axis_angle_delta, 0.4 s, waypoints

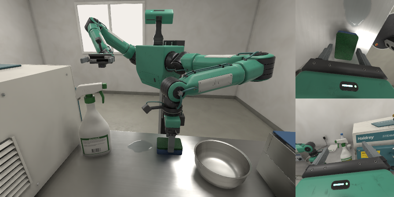R 577 163 315, 58 82 0, 82 -58 -1, 110. L 460 527 41, 0 1 -100, -67 -74 0, 78. Camera 806 821 388, -58 -73 -36, -78 62 1

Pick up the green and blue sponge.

right position: 0.0 0.0 0.0; rotation: 0.33 -0.45 0.83 0.1
left position: 0.0 0.0 -1.7; rotation: 0.06 -1.00 0.07 0.1
